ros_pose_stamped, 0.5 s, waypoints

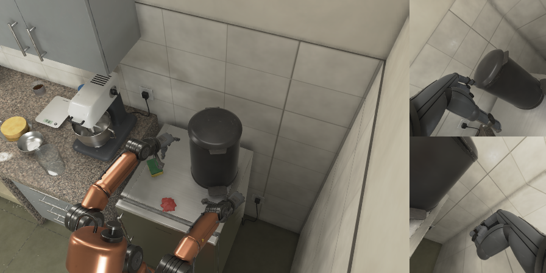R 526 217 254, 20 15 -97, 89 39 24, 0, tips 18 37 68, 15 41 105, 5 37 63, -9 34 56. L 337 460 440, 20 19 -96, -86 -43 -26, 61, tips 13 11 103, 13 -89 104, 5 -37 63, -8 -33 55. Camera 146 -410 1654, 22 57 -79, 92 -38 -1
right_pose: {position: {x: 0.5264, y: 0.2170, z: 0.2539}, orientation: {x: 0.537, y: 0.834, z: 0.119, w: 0.041}}
right_gripper: {position: 0.0000}
right_thumb: {thumb_x: 0.0180, thumb_y: 0.0371, thumb_z: 0.0679}
right_index: {index_x: 0.0147, index_y: 0.0406, index_z: 0.1048}
right_middle: {middle_x: 0.0047, middle_y: 0.0369, middle_z: 0.0627}
right_ring: {ring_x: -0.0086, ring_y: 0.0335, ring_z: 0.0556}
left_pose: {position: {x: 0.3373, y: 0.4603, z: 0.4399}, orientation: {x: -0.845, y: 0.516, z: -0.037, w: 0.132}}
left_gripper: {position: 0.0609}
left_thumb: {thumb_x: 0.0127, thumb_y: 0.0106, thumb_z: 0.1032}
left_index: {index_x: 0.0129, index_y: -0.0888, index_z: 0.1039}
left_middle: {middle_x: 0.0047, middle_y: -0.0370, middle_z: 0.0631}
left_ring: {ring_x: -0.0083, ring_y: -0.0334, ring_z: 0.0555}

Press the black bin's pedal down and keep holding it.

right_pose: {position: {x: 0.5255, y: 0.3632, z: 0.1283}, orientation: {x: 0.351, y: 0.905, z: 0.227, w: 0.077}}
right_thumb: {thumb_x: 0.0186, thumb_y: 0.0376, thumb_z: 0.0682}
right_index: {index_x: 0.0148, index_y: 0.0405, index_z: 0.1049}
right_middle: {middle_x: 0.0048, middle_y: 0.0361, middle_z: 0.0631}
right_ring: {ring_x: -0.0087, ring_y: 0.0335, ring_z: 0.0555}
left_pose: {position: {x: 0.3859, y: 0.5206, z: 0.4447}, orientation: {x: -0.914, y: 0.316, z: -0.069, w: 0.243}}
left_gripper: {position: 0.0615}
left_thumb: {thumb_x: 0.0126, thumb_y: 0.0103, thumb_z: 0.1033}
left_index: {index_x: 0.0128, index_y: -0.0889, index_z: 0.1042}
left_middle: {middle_x: 0.0047, middle_y: -0.0370, middle_z: 0.0630}
left_ring: {ring_x: -0.0083, ring_y: -0.0334, ring_z: 0.0554}
